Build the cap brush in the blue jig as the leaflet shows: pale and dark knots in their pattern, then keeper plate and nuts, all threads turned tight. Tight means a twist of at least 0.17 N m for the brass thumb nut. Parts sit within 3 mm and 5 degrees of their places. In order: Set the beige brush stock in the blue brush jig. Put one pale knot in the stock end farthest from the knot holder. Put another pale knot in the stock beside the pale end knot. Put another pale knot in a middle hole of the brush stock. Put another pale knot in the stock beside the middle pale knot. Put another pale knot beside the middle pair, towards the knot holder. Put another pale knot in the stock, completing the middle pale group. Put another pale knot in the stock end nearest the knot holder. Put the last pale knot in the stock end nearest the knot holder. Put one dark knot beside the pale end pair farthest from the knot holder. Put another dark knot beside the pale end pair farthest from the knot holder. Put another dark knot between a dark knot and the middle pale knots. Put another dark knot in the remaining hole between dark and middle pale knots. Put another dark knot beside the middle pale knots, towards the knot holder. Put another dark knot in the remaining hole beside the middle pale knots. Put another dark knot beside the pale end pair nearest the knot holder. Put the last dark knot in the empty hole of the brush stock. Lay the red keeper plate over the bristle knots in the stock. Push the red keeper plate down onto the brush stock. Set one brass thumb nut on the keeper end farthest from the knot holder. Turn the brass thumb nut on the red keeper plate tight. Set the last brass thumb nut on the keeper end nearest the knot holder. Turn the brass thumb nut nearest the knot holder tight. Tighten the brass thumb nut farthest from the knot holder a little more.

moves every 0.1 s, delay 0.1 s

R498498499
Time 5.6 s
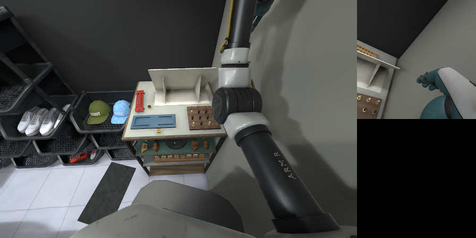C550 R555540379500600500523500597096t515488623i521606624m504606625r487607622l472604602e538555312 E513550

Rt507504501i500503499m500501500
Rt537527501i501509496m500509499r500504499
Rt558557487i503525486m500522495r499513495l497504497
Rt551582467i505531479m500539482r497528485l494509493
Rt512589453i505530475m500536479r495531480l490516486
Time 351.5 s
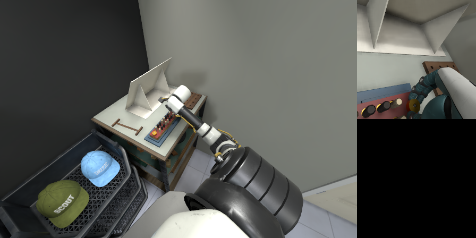C546 R496633403500600501471499596016t514531624i524561625m507563625r490541557l479541552e552612319 E454545

R500499498500494500500t499500500i500501500m500501500r500500501
R500499498500480500500t499498500i500502500m500502500l500499501
R500499499499463499500t499496500i500503500m501504500
R501499499500453500500i500503500
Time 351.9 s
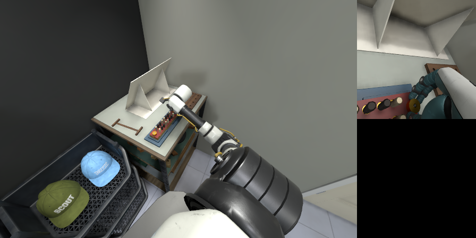C546 R496633403500600501454500589021t514529624i524563625m507565625r491541558l478540552e558607322 E454545

R501499499500452500500m500502500
R501499499500453501500t501499500r500500502l501500502
R500498499500453500500t501500500m499500500r500498503
R500498499500454500500i500501500r500499506l501499505
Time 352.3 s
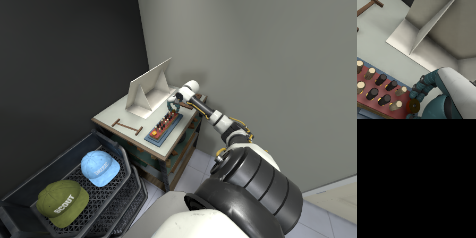C546 R496633403501600500410501543025t514527624i524566625m507567625r491541559l479540553e560598328 E454545

R499498497500463501500t501500500l500499504
R499499496500480501500
Rr500500502l500500502
Ri499500500r499500502
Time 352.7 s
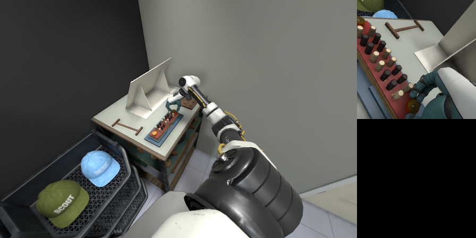C546 R496633403500600500400500504026t515527624i524567625m506567625r491540564l479539558e553597332 E454545

hold
R501499498500500500500l500500501
hold
Rt500505500i500496500m500495500
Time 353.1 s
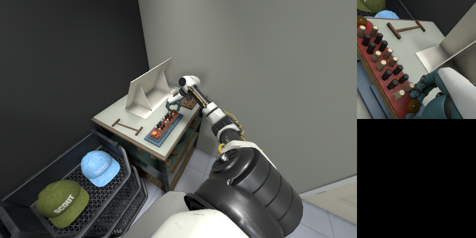C546 R496633403500600500400500503026t515527624i523567625m506567625r490540566l479539559e553597332 E454545

R501499498
R502499498500501500500i500496500m500494500
Rt500499500m500494500
R501499498501511500500t500502500i500499500m500499500
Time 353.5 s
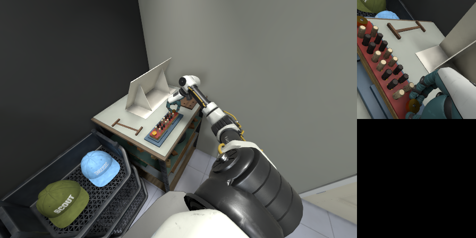C546 R496633403500600500400500503020t515529625i524564625m506563626r490540566l478539559e553597332 E454545

R502500498501527499500t501510497i499495498m500496497r500500499l501500499
R502499498500540500500t502520494i499492498m499493496r500500497l501500497
R501499497500545501500t503524492i498489497m499489495
R500499497501546501500t503521492i498488496r500500497
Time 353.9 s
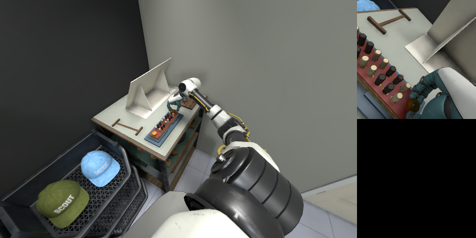C546 R496633403501600500408501540016t514532624i524564625m506562625r490540564l479539558e563598327 E454545

R499499497501548500500t503521493i498487496m500488495r500500497l501501497
R499499498500552500500
R499498498500549500500r500500497
R499498497500532500500m499490495r500501497l500500498
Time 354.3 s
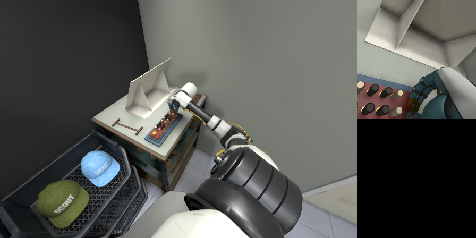C546 R496633403500600500453500588016t514532624i524563625m507561625r490540561l479540555e556609321 E454545

hold
hold
R500499498500496500500t504520493i498489496m499491496r500501498l500500499
R500499499500490500500t502509498i499495499m500496499r500500499
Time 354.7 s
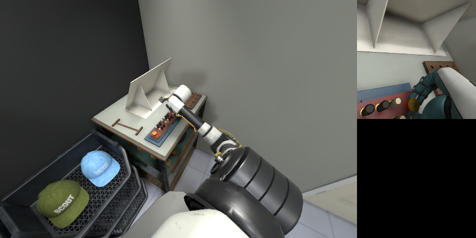C546 R496633403500600500470500595016t514532624i524563625m506561625r490541558l479540553e553611320 E454545

R500499499500473499500t500499500i500501500m500501500r500500501l500500501
R500499499500458499500t499497500i500502500m501503500l500500501
R501499498500451500500t499496500i500504500m500505500
R501499498500452501500
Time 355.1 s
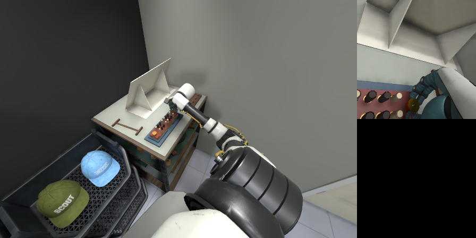C546 R496633403501600500435501576020t515529624i524566626m506563625r490541559l478540553e562602324 E454545

R500498498500453501500
R500499498500455500500
R500499498500456500500i500499500r500500502l501500502
R500499497500469501500
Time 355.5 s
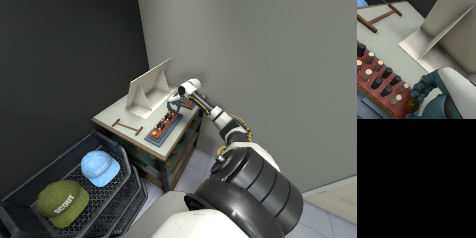C546 R496633404501600500405501530025t514527624i523568626m506566625r490541559l478540553e559597329 E454545

Rt501500500m500501500l500500502
R501499497r500500502l500500502
hold
Rr500500502l500500502
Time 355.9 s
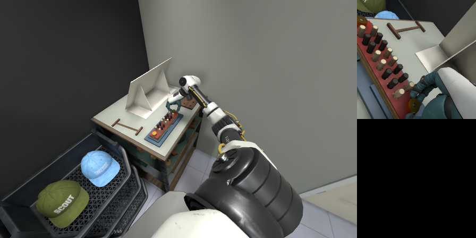C546 R496633403500600500400500503026t515527624i523567626m506567625r490541562l478540556e553597332 E454545

Rt500506500i500494500m500495500r500500504l501499503
hold
Ri500498500m500495500
Rt500500499m500494500
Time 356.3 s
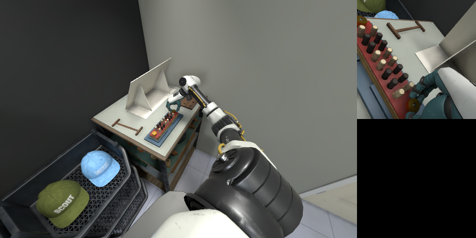C546 R496633403500600500400500503019t515530625i524565626m506564626r490541565l479539559e553597332 E454545

R502499498500509499500t501508498i499493498m500497499
R502500498500526499500t502516495i499488497m500493497r500500497l500501498
R502499497501540500500t502519494i498487496m500492495l501500497
R501499497501546501500m500493496
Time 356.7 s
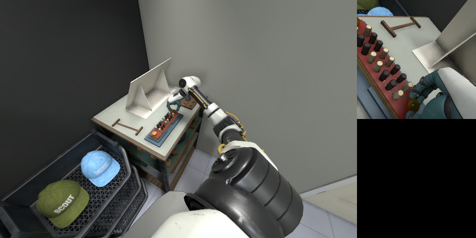C546 R496633403501600500403501525016t514532624i525564626m506562625r490541564l479539558e560597328 E454545

R500499497501546501500t503519494i498487496m500492496r500500497l501500497
R499499498500547500500t504521492i498485495m499490495
R499499498500551500500t505522492m499490496r500500497l500500498
R499498498501550500500r500500497l500500498
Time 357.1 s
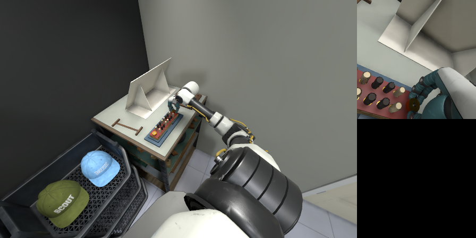C546 R496633403500600500436500577015t513532624i525563626m506561625r490541561l479539555e560605322 E454545

R499498498501534500500m500491496l500500498
R499498498501514500500t506522492r500501497l500501498
R501499498500503500500
Rt506516495i497490497m500495498l500501499
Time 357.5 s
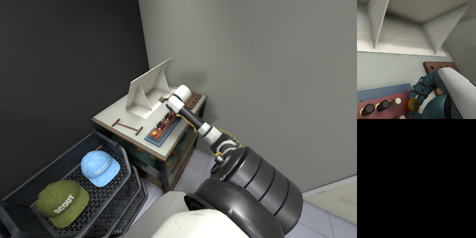C546 R496633403500600501471499596015t513532624i525563626m506561625r491541558l479540553e553612319 E454545

R500498498r499501499l500501499
R499498498500499499500t504512496i498492497m499496498
R499499498500496499500t501504499i500497499m500498499r500500499
R500499498500490500500t499499500i501500500m500501500r501499500l500499501
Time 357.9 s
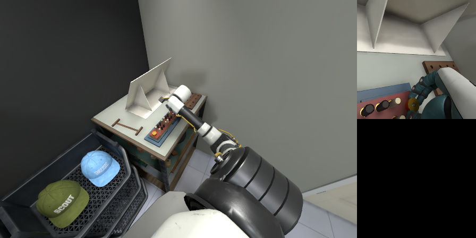C546 R496633403500600500470500595016t515532624i525564626m506561625r490542557l478541552e552612319 E454545

R501499499500473500500t499497500i500502500m501503500
R501499498500457500500t499496500i500504500m500505500
R501499499500450500500
R500499498500452500500
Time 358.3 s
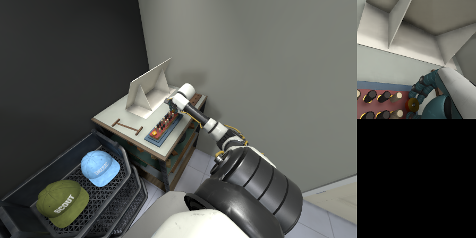C546 R496633403501600500441500581022t514529624i525566626m507564625r491541557l478540552e560605323 E454545

R500499499500454500500
R500499498500454500500t501499500i499500500r499499502l500500503
R500498498500456501500r499501505
R499498497500469501500i499499499r499499505
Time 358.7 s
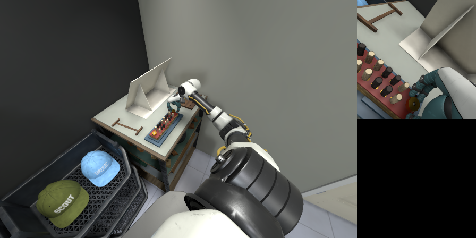C546 R496633404501600501405501530026t514527624i525568626m506567625r491541557l478540553e559598329 E454545

Rl501500502
Rr500500502
Ri499500500r500500502l500500502
R502499498500500500500r500500502l500500502
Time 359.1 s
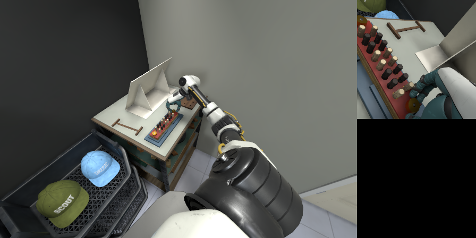C546 R496633403500600500400500503026t515527624i524567625m506567625r490540563l479539556e553597332 E454545

Rr500500502
Rr500500502l501500502
Rt500505500i500495500m500496500r500500502
R500500497
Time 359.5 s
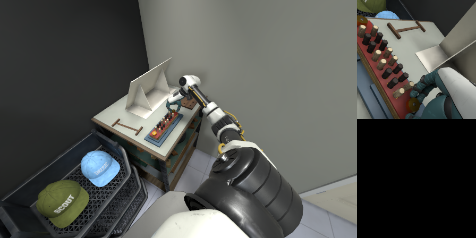C546 R496633404500600500400500503026t515527624i523567625m506567625r490540565l479539559e553597332 E454545

R500500496500501500500i500495500m500495500
Rt500501500i500501500m500501500
R502500497500509499500t501507498i499496499m500497499r500500499
R502500498500525499500t502516495i499492498m500493497r500500497l500500497
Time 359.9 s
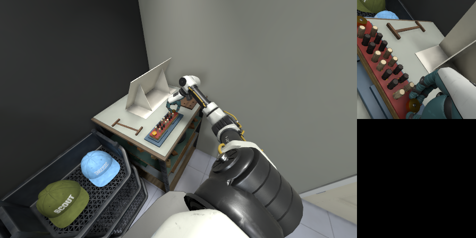C546 R496633403500600500400500504020t514530624i524565626m506565626r490540566l479539559e554597332 E454545

R501499498501539500500t503522492i498488496m499488495
R501499497501546501500t503520493r500500497
R500499498501547501500t503520493i498488496m499488495r500500497l501501498
R499499498500548500500t503519494i499490497m500489496l501501498
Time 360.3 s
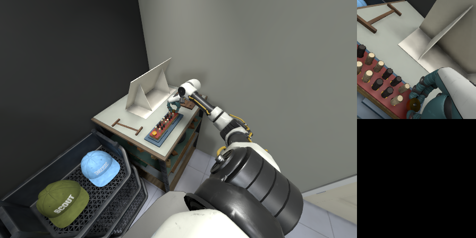C546 R496633403500600500415500553016t515532624i523563625m506564625r490540563l479540556e564600325 E454545

R499499498500551500500t503520493i499489497r500500497l501501498
R499499498501550500500r500500497l500500498
R499498498501534500500l500500498
Rr500501497l500500498
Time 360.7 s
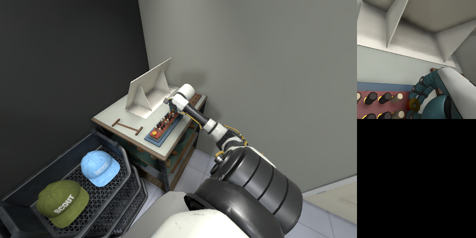C546 R496633403500600501465499594016t514532624i525562625m506563625r490540559l479540554e553611320 E454545

R501499498500503500500
R501499498
Rr500501499l500501499
hold
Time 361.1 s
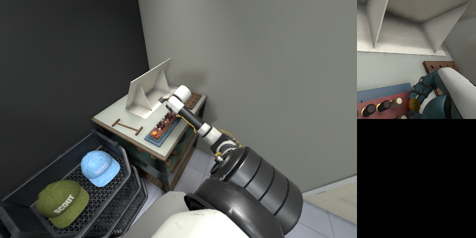C546 R496633403500600501471499596016t514532624i525562625m506563625r490541557l479541552e552612319 E454545

R500499498500497499500t502510497i499495498m500495498
R500499498500493500500t500499500i500501500m500501500r500499500l500499501
R500499499500480500500t500498500i500503500m500502500
R500499499500463500500t500497500i500504500m500504500
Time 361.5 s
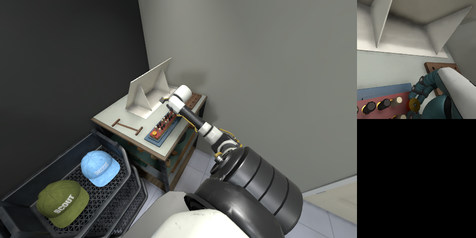C546 R496633403500600500460500592019t514530624i525564625m506564625r490541557l478541552e556610320 E454545

R501499498500453499500
R501499499500451500500m500501500
R500499499500453501500t500499500r500500502l501500502
R500498499500454501500i499500500r500500504l501499504
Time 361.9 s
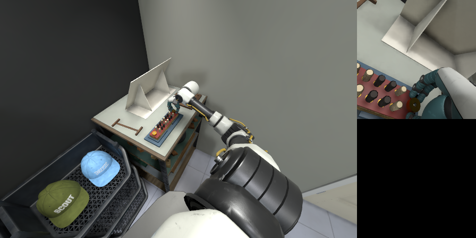C546 R496634403501600500413501549024t514528624i525567625m506567625r490540557l478540553e562599326 E454545

R500498498500454500500m500501500r500499504l500499503
R499498497500463500500t501499500i499500500r500500505
R499499496500480500500l500500502
R501499497500494500500r499501503
